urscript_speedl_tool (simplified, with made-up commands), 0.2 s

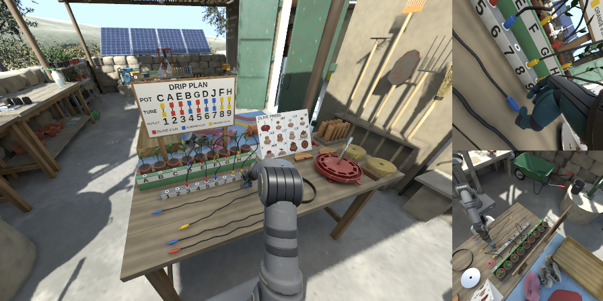R 116 639 617, 19 98 8, -38 0 92, 11, tips 14 23 91, 15 56 92, 6 37 62. Base. Head -20 34. Camera 1513, 0 57 82, 100 0 0

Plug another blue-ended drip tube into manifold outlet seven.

speedl(in_tool([0.038, -0.001, 0.060, 0.00, 0.00, 0.00]), a=5)
rq_move(220)
set_thumb([0.000, 0.000, 0.000])
set_index([0.000, 0.000, 0.000])
set_middle([0.000, 0.000, 0.000])
set_base([0.000, 0.000, 0.00])
set_head([0.00, 0.00])
